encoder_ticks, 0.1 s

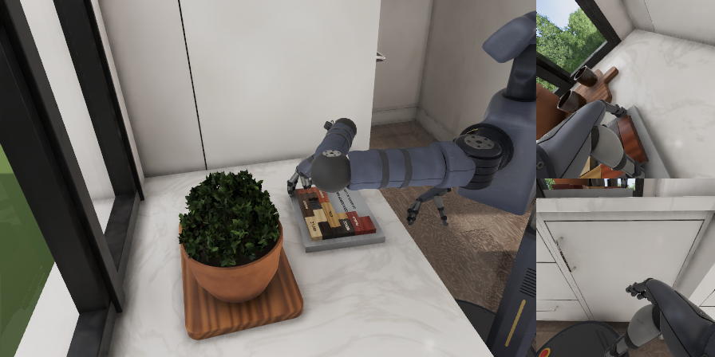R joints -31 21 -10 125 55 -62 -13, 236 -74 711, -33 49 -81, 83 56 -1, 96, tips 15 -12 123, 21 106 124, 4 106 125, -13 107 122, -28 104 102. L joints 95 51 -102 118 57 -98 116, 506 266 929, -2 -1 -100, -64 -77 2, 96, tips 15 11 124, 24 -104 125, 7 -106 126, -10 -40 60, -22 -40 54. Torso joints 656. Base. Camera -142 1123 1649, 59 -61 -53, -74 -66 -6
1696,2283,1931,3469,2671,1338,1904,96,15,-12,123,21,106,124,4,106,125,-13,107,122,-28,104,102,3130,2633,891,3392,2702,927,3371,96,15,11,124,24,-104,125,7,-106,126,-10,-40,60,-22,-40,54,656,0,0,2048

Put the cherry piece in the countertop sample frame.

1696,2283,1931,3469,2672,1338,1904,96,15,-12,123,21,106,124,4,106,125,-13,107,122,-28,104,102,3131,2634,891,3392,2703,927,3370,96,15,12,123,24,-106,124,7,-107,126,-10,-40,62,-21,-38,57,656,0,0,2048
